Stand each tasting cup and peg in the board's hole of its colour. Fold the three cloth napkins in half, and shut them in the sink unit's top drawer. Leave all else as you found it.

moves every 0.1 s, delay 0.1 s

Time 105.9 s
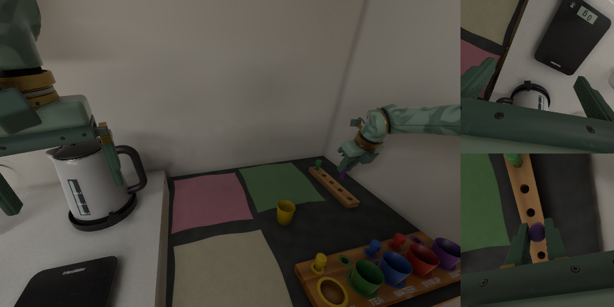C530 R599596389493595532597499523021e612522303 L445546302500600500412500453110e403501243 E472530

R513501467499499500500
R514500467
R515500466
R516500466499500500500
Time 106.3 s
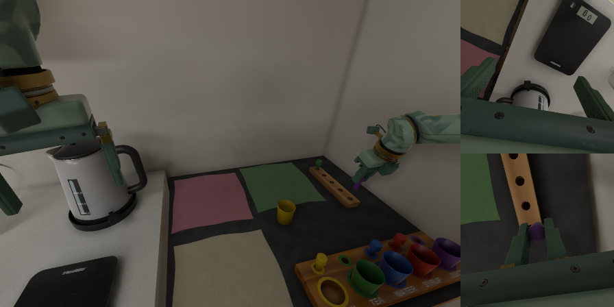C530 R605596375493595532597499524021e619518291 L445546302500600500412500453110e403501243 E472530

R516500466
R516500467
R516500467499500500500
R516500467
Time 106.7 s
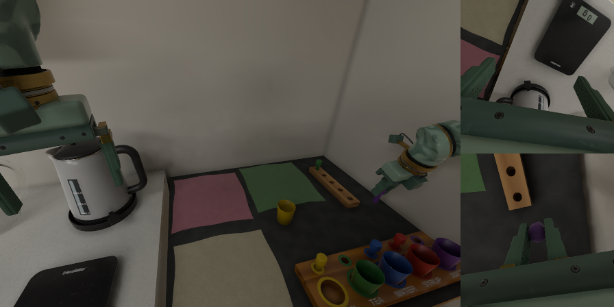C530 R613596359493595531597499524021e622509277 L445546302500600500412500453110e403501243 E472530

R516499467
R515499467
R514501467
R512506470499499501500
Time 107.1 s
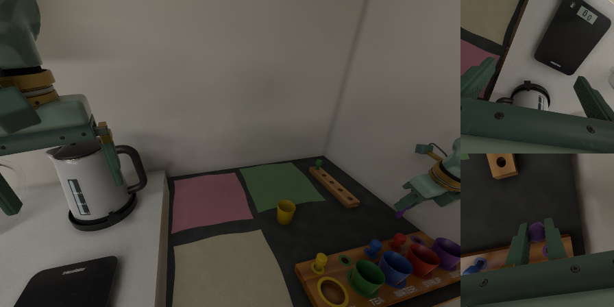C530 R619596346493595531597499524021e622505268 L445546302500600500412500453110e403501243 E472530

R510510474
R507511482
R503509489
R501504495
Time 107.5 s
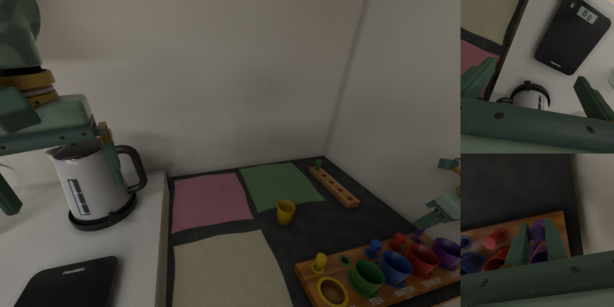C530 R624600335492595530597501524021e623505261 L445546302500600500412500453110e403501243 E472530

hold
hold
R500500500
R500502500
R500503499
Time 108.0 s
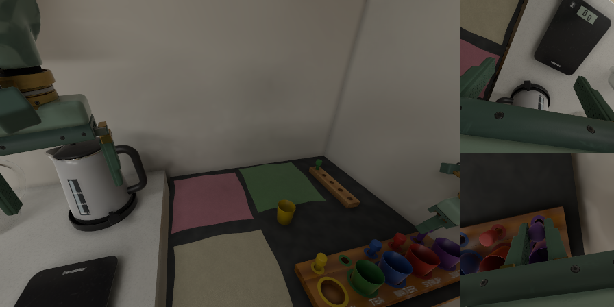C530 R624601334492595530597501524021e623505260 L445546302500600500412500453110e403501243 E472530

R500503499
R500502500
R500502500
R500503499
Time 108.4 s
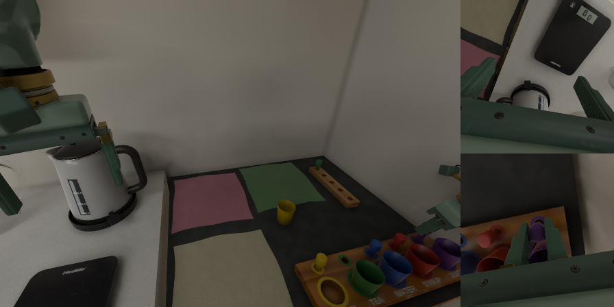C530 R624603334492595530597501524021e624506261 L445546302500600500412500453110e403501243 E472530

R500503499
R500502500
R500501500
R500501499
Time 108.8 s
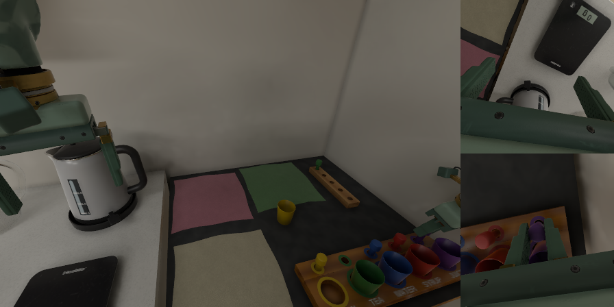C530 R624604334492595530597501524021e624506262 L445546302500600500412500453110e403501243 E472530

R500502499
R500502500
R501502500
hold
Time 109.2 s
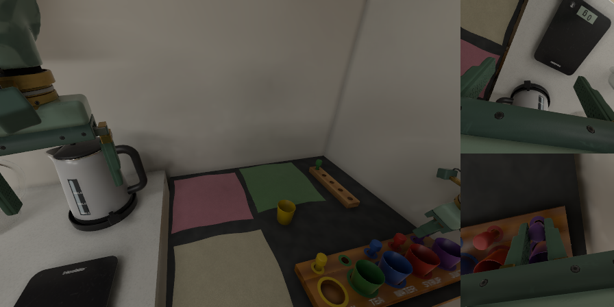C530 R624605333492595530597501524021e624507262 L445546302500600500412500453110e403501243 E472530

R499501500
R499502500
R500502499
R500502499
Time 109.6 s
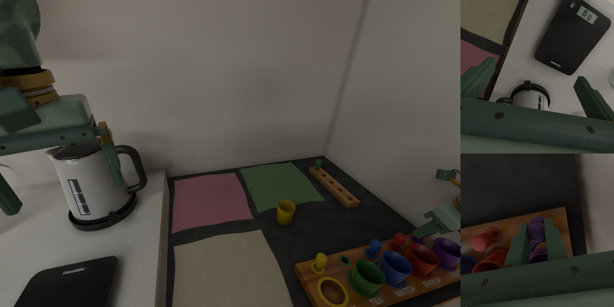C530 R624606334492595530597501524021e624507263 L445546302500600500412500453110e403501243 E472530

R500502500
R500502500
R500500500
hold
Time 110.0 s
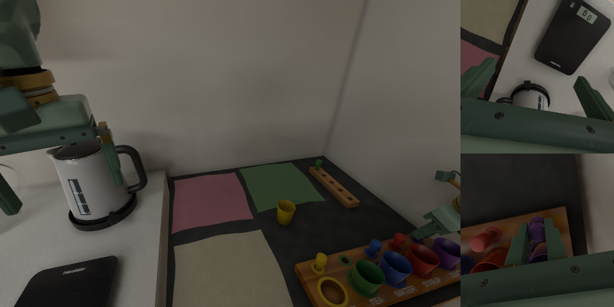C530 R624607334492595530597500524021e624508263 L445546302500600500412500453110e403501243 E472530

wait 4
R500500500500500500513
hold
hold
R500499499
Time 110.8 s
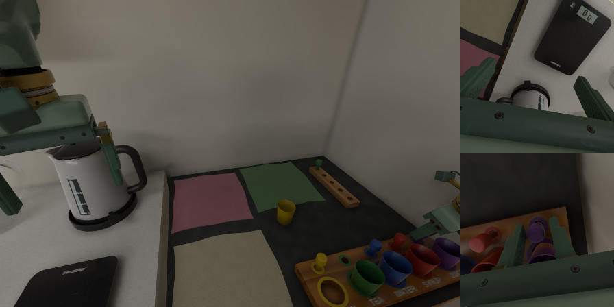C530 R624607334492595530597501524034e624507263 L445546302500600500412500453110e403500243 E472530

hold
hold
hold
hold
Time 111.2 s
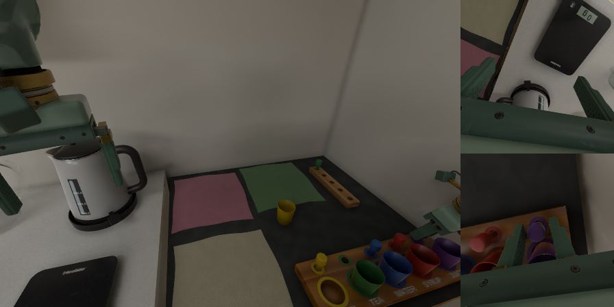C530 R624607333492595530597501524034e624507263 L445546302500600500412500453110e403501243 E472530

R500492500
R500483501500500500503
R498474505
R495470511
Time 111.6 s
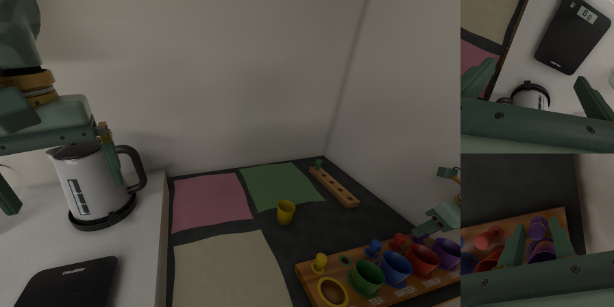C530 R624603334492595530597500524037e623506261 L445546302500600500412500453110e403500243 E472530

R491479522501501500500
R487491532502501500500
R484498536502501500500
R483500536502501501500
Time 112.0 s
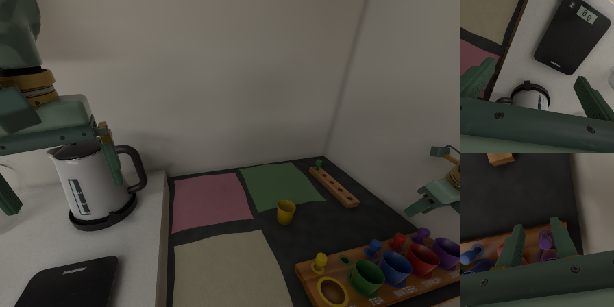C530 R620594343492595531597500524037e622504266 L445546302500600500412500453110e403501243 E472530

R484500535503501501500
R485499535503501500500
R484499536503501500500
R484500536
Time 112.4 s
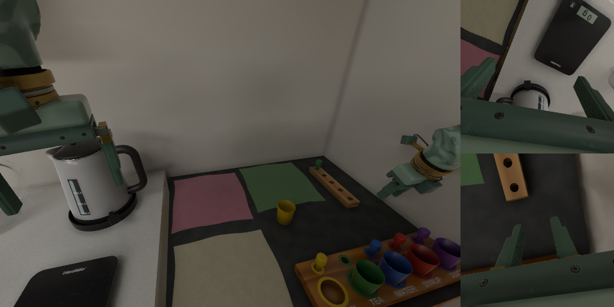C530 R613594359492594534597500522037e621507278 L445546302500600500412500453110e403500243 E472530

R485500536502501500500
R485500536503501500503
R485499536
R485499535503501500500
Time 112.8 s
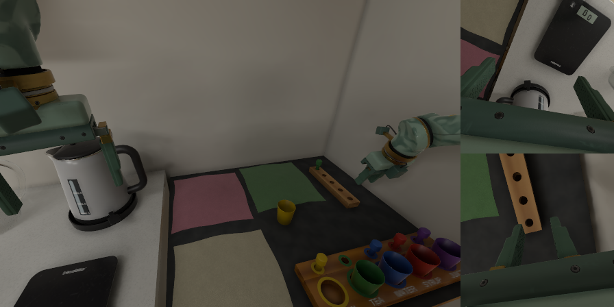C530 R605594375492593536598500521038e619514290 L445546302500600500412500453110e403500243 E472530

R486499535503501500500
R487499536503501500500
R487499536503501500500
R487498536503501500500
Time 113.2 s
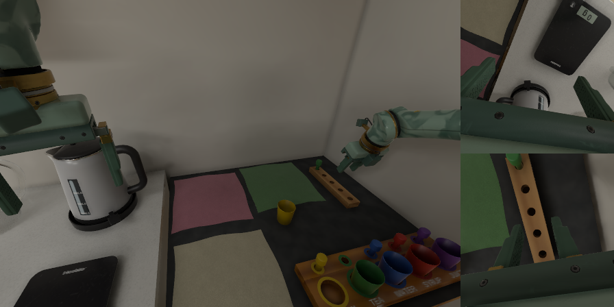C530 R598594391492592539598500520040e614523301 L445546302500600500412500453110e403500243 E472530

R486497536503501500500
R486499536503501500500
R488502535
R491505531502500499500
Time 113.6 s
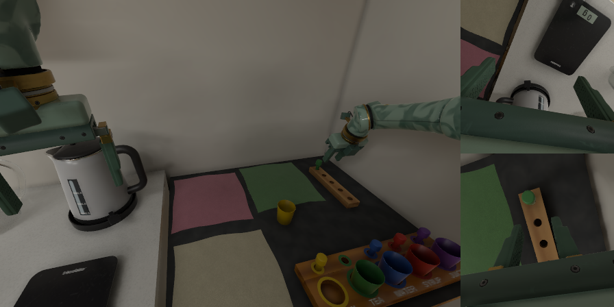C530 R591594407492591542598500519040e601525314 L445546302500600500412500453110e403500243 E472530

R494506523
R496504515
R498501507
R499500502
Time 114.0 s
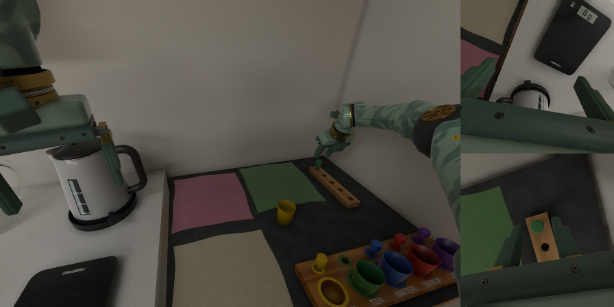C530 R588597417492590542598500519040e590531323 L445546302500600500412500453110e403500243 E472530

hold
hold
R500503500
R500507500501500501497
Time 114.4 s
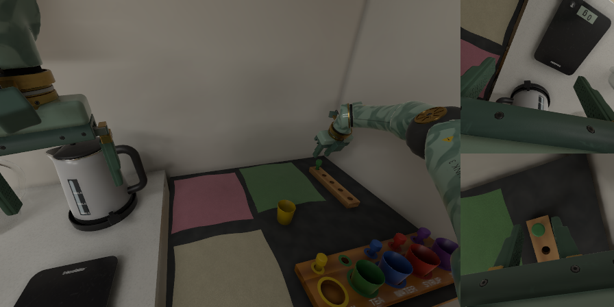C530 R587598418492590543598499519040e589532324 L445546302500600500412500453110e403500243 E472530

R500511500
R500514500
R499515500
R500514500
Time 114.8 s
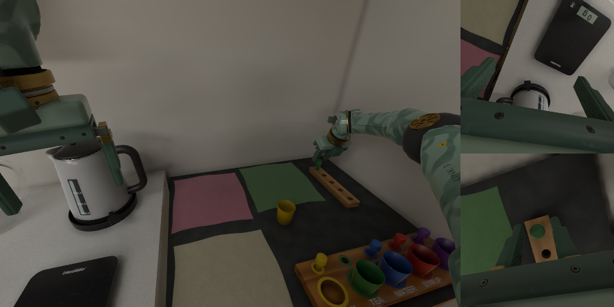C530 R587604418491590543598500519037e589535324 L445546302500600500412500453110e403500243 E472530

R500510499
R500506499
hold
hold
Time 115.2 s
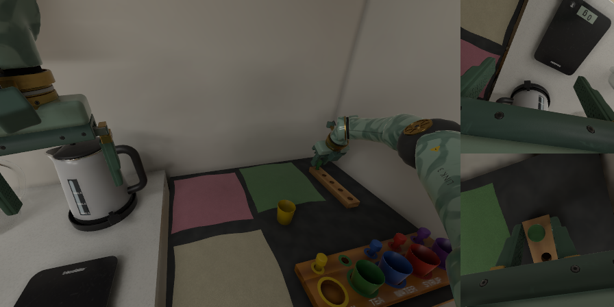C530 R587608418491590543598500519037e588537325 L445546302500600500412500453110e403500243 E472530

R500500500500499500494
hold
R500499499500500500494
hold
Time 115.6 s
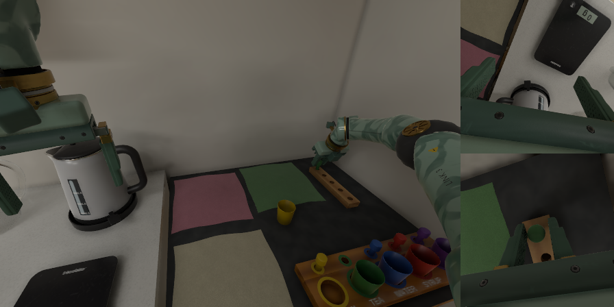C530 R587608418491590543598500520024e588538325 L445546302500600500412500453110e403500243 E472530

R500499499500500500494
hold
R500500500500500500494
hold
R501500500500500500494
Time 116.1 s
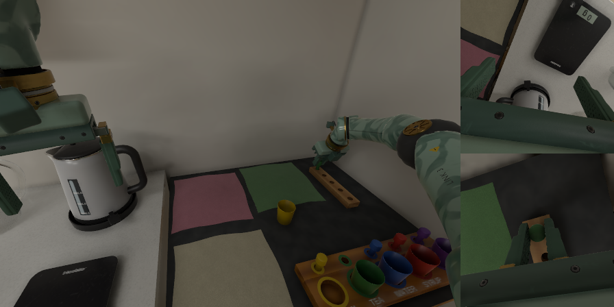C530 R587608418491590543598500520021e588538325 L445546302500600500412500453110e403501243 E472530

hold
R500500499
hold
hold
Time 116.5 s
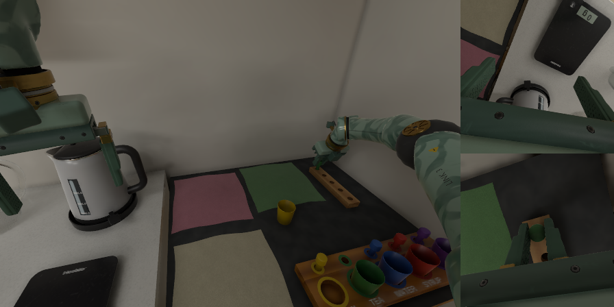C530 R587608418491590543598500520021e588538325 L445546302500600500412500453110e403501243 E472530

R500493499
R500486499
R500476498
R499471495
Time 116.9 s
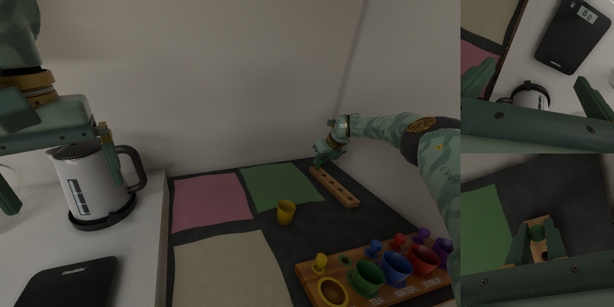C530 R587605418491590543598500520021e589536324 L445546302500600500412500453110e403500243 E472530

R496478485
R493489474500499500500
R492496467
R492499465499499501500
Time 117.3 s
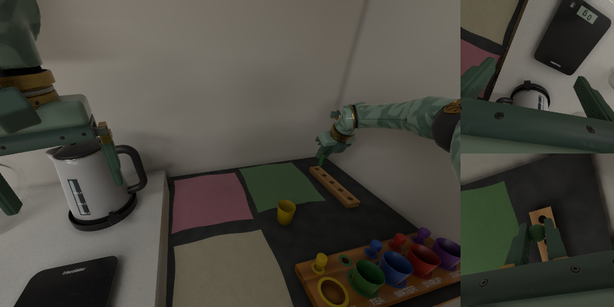C530 R586596412492589544598499520021e596526318 L445546302500600500412500453110e403501243 E472530

R491500466499498501500
R490500466499498501500
R491500466e514486480
R492500466498498500500
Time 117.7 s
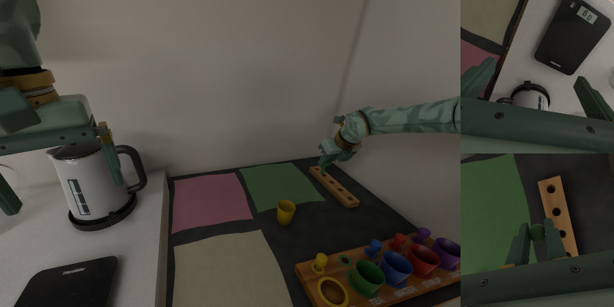C530 R583595397490589544598500522021e607519308 L445546302500600499412500453110e403501243 E472530

R492499467
R493500470499499500500
R495500478
R497499486
